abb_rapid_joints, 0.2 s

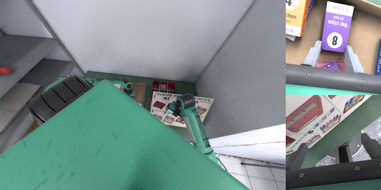R joints 24 5 -52 106 24 -115 60, 424 24 1010, 0 0 -100, 0 -100 0, 110. L joints 0 58 -36 96 69 -73 -119, 337 404 849, -26 -23 -94, -66 75 0, 48. Torso joints 882. Base. Camera 106 47 1657, 40 33 -85, 64 -77 0
T_ROB_R: MoveAbsJ [23.6,5.2,-52.4,105.9,23.9,-114.9,59.8], vmax, fine, tool0;
T_ROB_R: g_MoveTo 110.0;
T_ROB_L: MoveAbsJ [0.5,57.6,-36.0,96.0,68.9,-73.2,-119.1], vmax, fine, tool0;
T_ROB_L: g_MoveTo 48.1;
Set_torso [881.8];
Set_base [0.0,0.0,0.0];

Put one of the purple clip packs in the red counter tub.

T_ROB_L: MoveAbsJ [0.3,58.7,-35.5,97.6,69.5,-73.8,-118.3], vmax, fine, tool0;
T_ROB_L: g_MoveTo 38.2;
Set_base [0.0,0.1,0.0];
